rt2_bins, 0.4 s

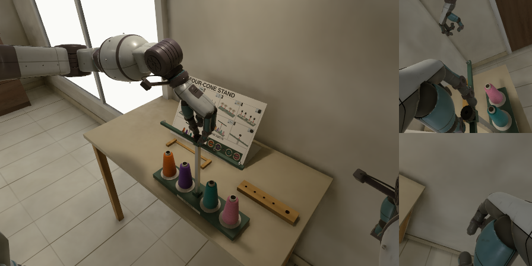R 776 -497 242, -1 -1 -100, 100 0 -1, 20, tips 24 30 133, 25 87 135, 9 54 93. L 578 -8 307, 1 0 -100, -48 88 0, 2, tips 3 -43 153, 41 -75 155, 9 -55 87. Base. Camera 204 -492 789, 49 62 -61, 79 -61 1

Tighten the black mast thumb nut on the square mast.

0 128 128 128 128 128 128 211 128 128 128 128 128 128 128 128 128 128 128 128 128 128 128 223 143 134 127 114 123 128 128 128 128 128 128 128
